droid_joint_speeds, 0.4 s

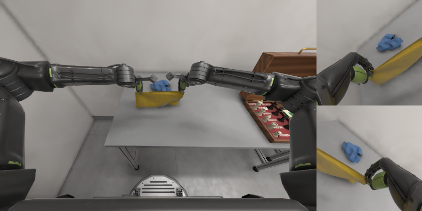R joints 94 40 -95 106 51 -72 75, 558 -131 137, 10 0 -99, 99 0 10, 0, tips 16 40 123, 23 54 125, 7 53 125, -10 43 56, -22 42 51. L joints 104 34 -109 106 54 -66 84, 556 105 128, 10 1 -99, -99 0 -10, 0, tips 16 -43 123, 23 -56 125, 6 -55 124, -10 -43 56, -22 -42 51. Torso joints 344. Base. Head 0 49. Camera 101 0 530, 66 0 -75, 0 -100 0

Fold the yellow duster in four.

[-0.05, 0.10, -0.07, 0.30, -0.20, -0.07, 0.23, 1.00, 0.000, 0.000, 0.000, 0.000, 0.000, 0.000, 0.000, 0.000, 0.000, 0.000, 0.000, 0.000, 0.000, 0.000, 0.000, -0.06, 0.07, -0.03, 0.29, -0.24, -0.14, 0.27, 1.00, 0.000, 0.000, 0.000, 0.000, 0.000, 0.000, 0.000, 0.000, 0.000, 0.000, 0.000, 0.000, 0.000, 0.000, 0.000, 0.004, 0.000, 0.000, 0.000, 0.00, 0.00]
